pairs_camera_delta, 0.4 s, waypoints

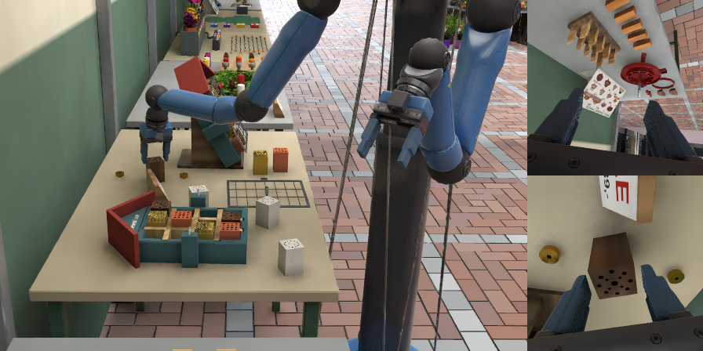R -353 -59 2094, -13 81 57, -91 13 -40, 61. L 221 -39 1191, -45 85 -26, 79 24 -56, 72. Base. Camera 797, 2 -93 -36

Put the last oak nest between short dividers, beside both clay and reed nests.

R: position x=-2 y=+10 z=+7 rotation rx=+0.0 ry=+0.0 rz=+0.1 grip=-40 | L: position x=+0 y=+0 z=+0 rotation rx=+0.0 ry=+0.0 rz=-0.1 | base forward=+0 left=+0 turn_left=+0.0
